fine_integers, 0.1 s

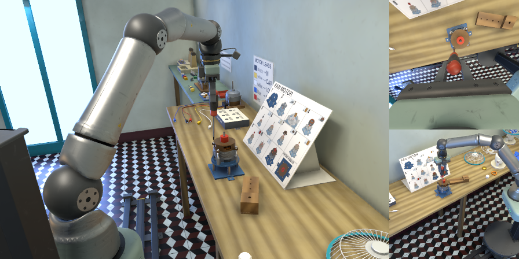R 629 -178 286, 0 0 -100, -96 -27 -1, 31. Base. Camera -439 -409 610, 89 25 -38, 25 -97 -7
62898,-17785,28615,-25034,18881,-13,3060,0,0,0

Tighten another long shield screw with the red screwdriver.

62923,-17682,28608,-25228,18664,19,2158,5,1,0
